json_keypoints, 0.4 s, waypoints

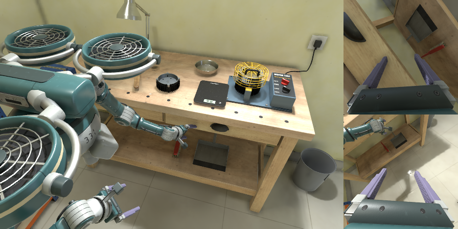R 274 -73 188, 18 67 -72, 78 -54 -32, 80. L 366 485 -11, 33 74 -58, -52 -37 -77, 78. Camera 526 -406 905, -22 72 -66, 96 29 0
{"right": {"points": [252.5, -153.3, 274.5, 234.8, -45.4, 204.2, 312.4, -99.7, 172.4]}, "left": {"points": [325.3, 396.3, 58.6, 340.0, 467.5, -48.7, 391.0, 503.4, 26.8]}}

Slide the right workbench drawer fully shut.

{"right": {"points": [252.4, -153.4, 274.5, 234.6, -45.5, 204.2, 312.3, -99.7, 172.3]}, "left": {"points": [325.5, 404.9, 58.7, 340.3, 476.0, -48.6, 391.1, 512.0, 26.9]}}
